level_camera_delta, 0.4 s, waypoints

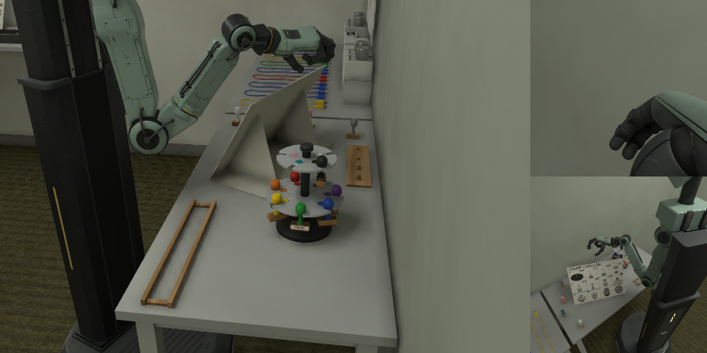R 126 392 1389, 37 76 53, 89 -46 4, 54, tips 20 20 149, 31 93 150, 8 93 150, -13 48 79. Base. Camera 728, 0 47 88, 100 0 0

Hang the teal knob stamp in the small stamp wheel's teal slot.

R491494610508487491501t500500500i500500500m500500500r500500500 B500500500
